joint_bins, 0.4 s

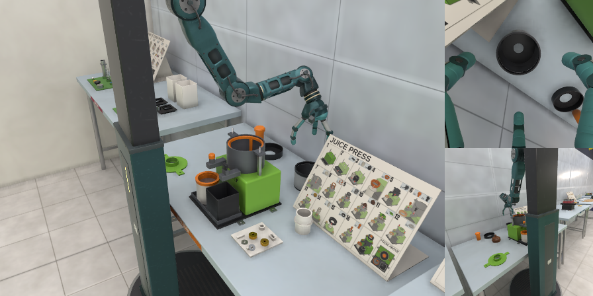R joints 8 21 82 -37 -86 -115, 510 -123 210, -1 0 -100, -26 97 0, 128, tips 0 -73 152, 63 36 152, -63 36 152. Torso joints 811. Base. Camera -348 -1144 860, 38 80 -46, 90 -44 -2

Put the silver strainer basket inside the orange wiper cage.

128 130 74 122 169 160 222 128 128 128 128 128 128 128 128 128 128 128 128 128
